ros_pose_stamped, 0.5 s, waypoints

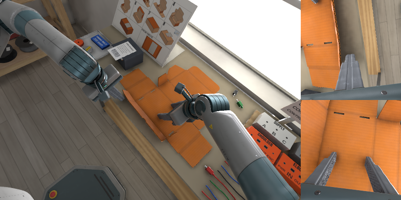R 655 14 19, 2 43 -90, 100 -5 0, 70. L 538 187 37, 33 -12 -93, -94 3 -34, 0. Base. Camera 389 -88 601, 37 29 -88, 74 -67 9
right_pose: {position: {x: 0.6555, y: 0.0140, z: 0.0186}, orientation: {x: -0.707, y: -0.673, z: -0.159, w: 0.151}}
right_gripper: {position: 0.0698}
left_pose: {position: {x: 0.5375, y: 0.1866, z: 0.0367}, orientation: {x: -0.678, y: 0.712, z: -0.162, w: 0.081}}
left_gripper: {position: 0.0000}
base: {forward: 0.0000, left: 0.0000, turn_left: 0.000}

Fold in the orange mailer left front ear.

right_pose: {position: {x: 0.6556, y: 0.0146, z: 0.0098}, orientation: {x: -0.707, y: -0.673, z: -0.157, w: 0.150}}
right_gripper: {position: 0.0700}
left_pose: {position: {x: 0.5848, y: 0.1872, z: 0.0586}, orientation: {x: -0.676, y: 0.709, z: -0.196, w: 0.046}}
base: {forward: -0.0001, left: 0.0001, turn_left: 0.000}
